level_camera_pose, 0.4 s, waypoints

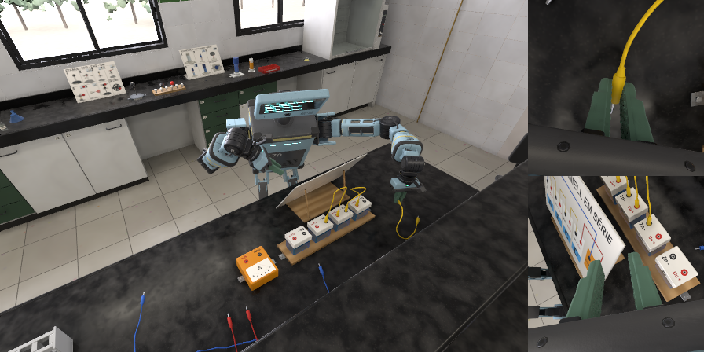R 39 612 793, 70 70 14, 21 -2 -98, 26. L 607 888 894, 0 100 -1, -99 0 -10, 10. Base. Camera 956, -2 63 78, 100 3 0
R510653448570570514521498402026 L652722474500600499401500490010 B500500500

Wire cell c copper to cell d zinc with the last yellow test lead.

R510653449570570514521498402026 L652722474500600499401500490000 B485528507
